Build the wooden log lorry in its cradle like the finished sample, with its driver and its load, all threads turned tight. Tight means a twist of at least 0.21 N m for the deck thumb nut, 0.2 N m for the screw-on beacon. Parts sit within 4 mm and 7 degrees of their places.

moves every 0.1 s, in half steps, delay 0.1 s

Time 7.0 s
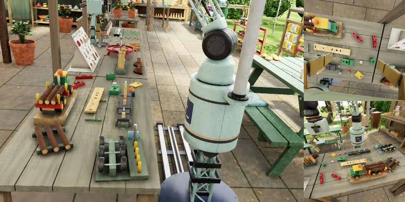C524 R422593667500600500495500600176e502433623

hold
R503496494500498500500
R509492485500494500460
R518496475500486500460
R524510464500478500460
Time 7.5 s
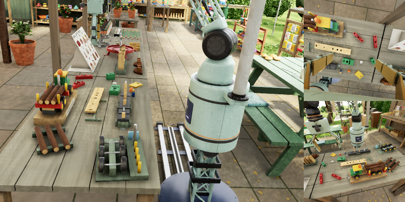C524 R424592665500600500491500600160e503432622

R530522456500470500460
R530526452500466500470
R530526454498468500500
R525528460498470498500
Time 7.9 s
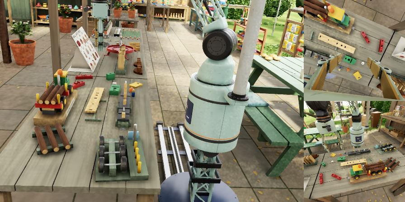C524 R430597656499600501469499595109e506430618

R522526467498474498500
R517524472498480498500
R514522478498486500500
R511522484
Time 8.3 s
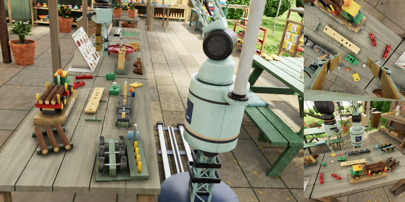C524 R435602649500600500452500588109e505429615

R510520490500498500500
R505518493
R503514496
R500510498
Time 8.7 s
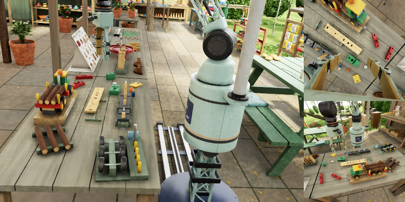C524 R436607646500600501450499587109e504430615

hold
hold
hold
hold
B500499505
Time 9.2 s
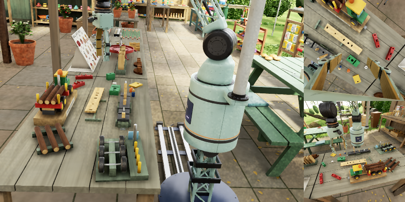C524 R436608646500600500450500587109e503430615

B500498513
B500496522
B500494530
B500492538
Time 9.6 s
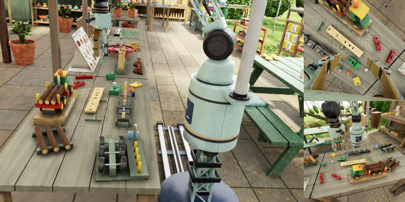C524 R433607640500600500446500584109e502430613

B499491545
B499489552
B499487558
B497486564
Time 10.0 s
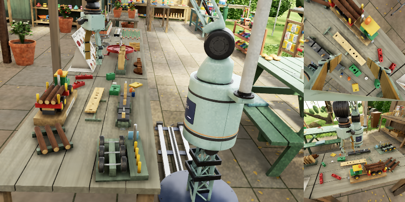C524 R425607621500600501435499576109e497431604

B496485570
R500500500 B496484574
B495484577
B493484579
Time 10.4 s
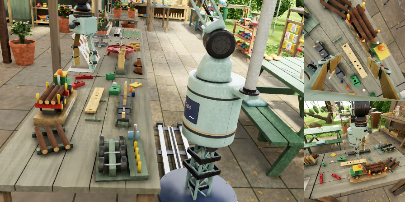C524 R421608591500600501420499560109e494431590

B492483581
B491483582
B490484582
B489485581
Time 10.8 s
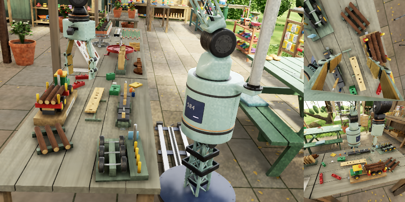C524 R426608557500600501408500538109e497431574

B488486579
B488487576
B488489572
B489490568
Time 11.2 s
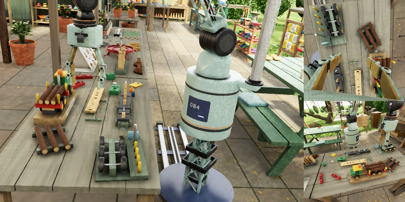C524 R442608523500600501401499513109e507431557

B490491563
B490494557
B491495550
B492495543
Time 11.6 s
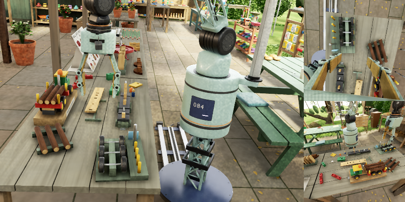C524 R457608505499600501400499497109e514431550

B493497535
B495498527
B497498519
B498499510
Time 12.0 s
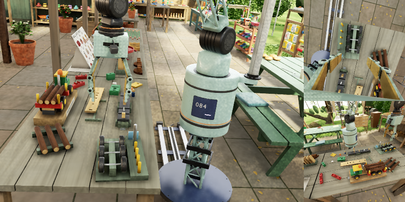C524 R468608495499600501401499487109e522430545

hold
hold
hold
hold
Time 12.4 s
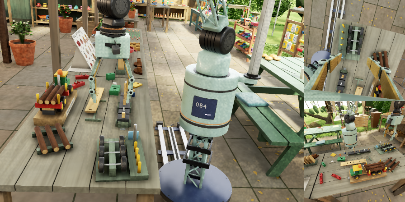C524 R469608494499600500401500486109e523430544

hold
R500506500e500506500
R500518500e500518500
R500534500e500532500
R500544500e498542498
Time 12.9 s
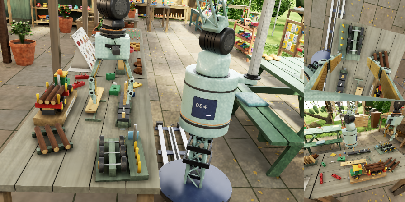C524 R469610494500600500401500486109e522434544

R500552500e495546495
R500548500e496544497
R500540500e502540500
R502536500e504538503
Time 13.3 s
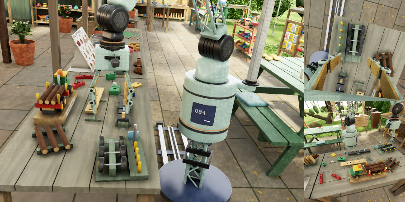C524 R469620494500600500401500486109e521442544

R500542500e500540500
R500544500e498542498
R500540500e500540500
R500538500e502538500
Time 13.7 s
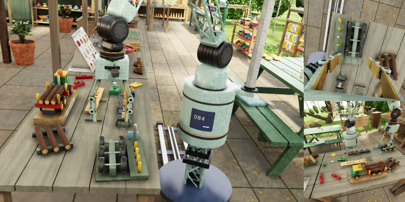C524 R469629494500600500401500486109e521451544

R500536500e502538500
R500538500e502538500
R500536500e504538503
R500528500e507536507
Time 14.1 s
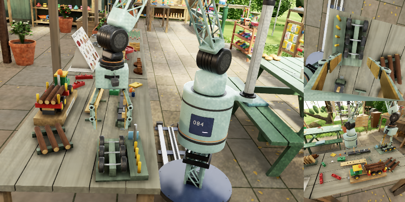C524 R469637494500600500401500486109e522459544

R500512500
R500502500
hold
hold
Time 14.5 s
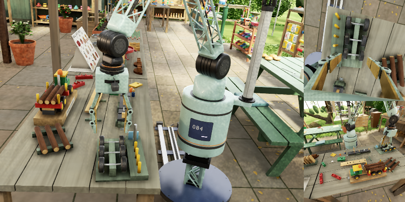C524 R469641494500600500401500486109e523464545

hold
R505512497500498500500
R509524493
R507536493
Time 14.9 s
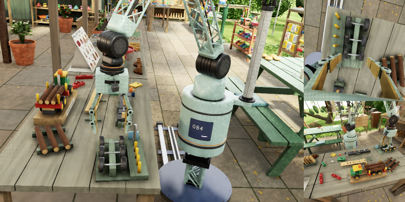C524 R469642494500600500401500486109e522464544

R505542497
R500544498
R500538500
R500526500
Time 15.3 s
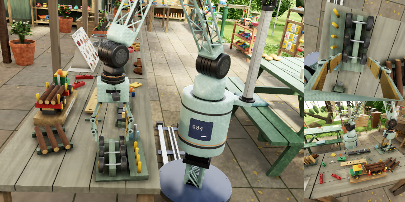C524 R470651493500600500401500485109e518469539

R500518500
R500508500
hold
hold
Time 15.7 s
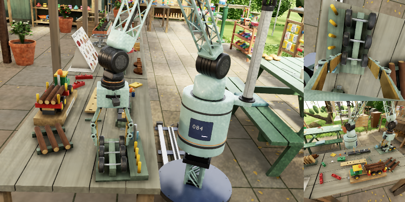C524 R470655493500600500401500485109e516471537

R500500500500500500460
R500500500500498500460
R500500500500500500460
R500500500500500500460
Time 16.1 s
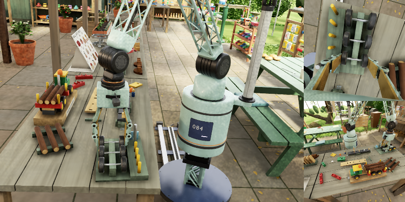C524 R470655493500600500401500485099e516471537

R500500500500500500490
R500500500500500500490
R500500500500500500490
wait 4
R500484500
R500462500
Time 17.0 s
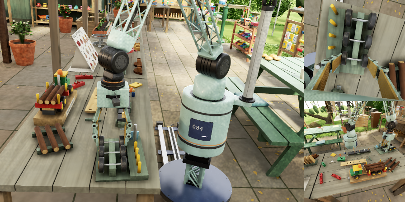C524 R470655493500600500401500485098e516471537

R500436500
R500424500
R501428506
R501444516
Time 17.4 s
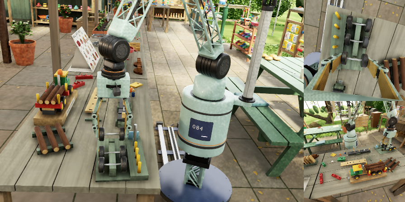C524 R470643493499600500401499485098e522464543

R501462545
R501472575
R502482598500502500500
R504486606502504500500
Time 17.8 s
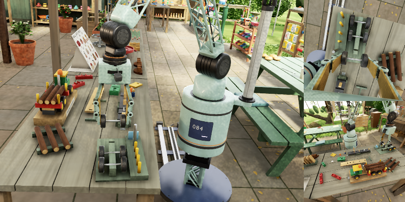C524 R470633502499600499401499485098e528458553

R504488610
R504488610504502499500
R504490608504504499500
R504490608
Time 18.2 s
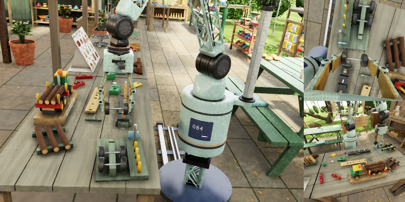C524 R471630526499600498401499487098e531452568

R504488608506502499500
R502488610506504499500
R502490610
R504490608506502501500
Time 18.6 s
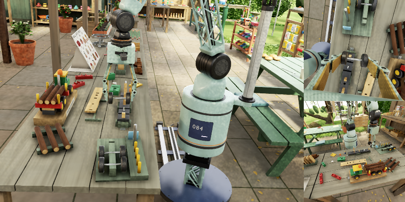C524 R472628550500600498401499489098e534447581

R504488608506502501500
R504488610506504501500
R502490610
R502490610506502499500
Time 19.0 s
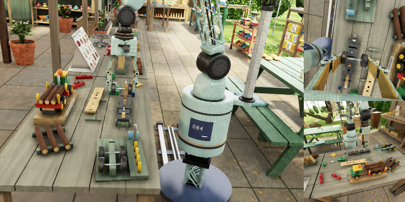C524 R472625573499600497400499491098e539444594

R502490608508504499500
R504490608
R504490608506502499500
R503492604506502499500
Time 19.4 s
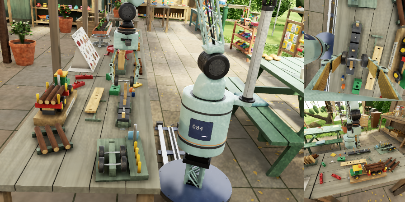C524 R473623597499600497400499493098e542443604

R501504589
R500520569
R501544541
R499562516
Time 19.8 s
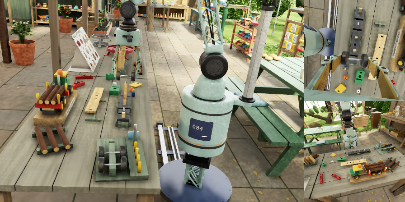C524 R473624616499600498400499494098e542443612

R497570504
R500566500
R500554500
R500538500
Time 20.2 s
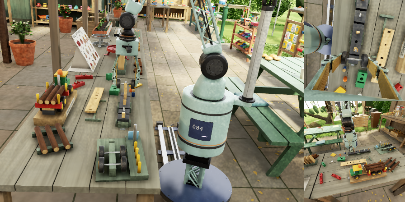C524 R474640618500600500400500494098e524449613

R500524500
R500518500
R500512500
R500508500
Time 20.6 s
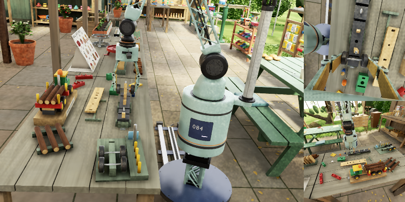C524 R474645618499600500400499494098e519451614

hold
hold
hold
R498508502
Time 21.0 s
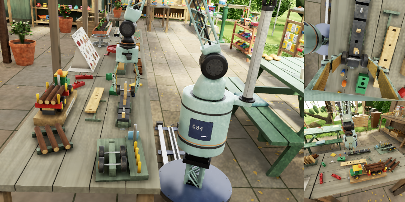C524 R474646618499600500400499494098e518452614

R500518502
R500528502
R500532500
R500530500
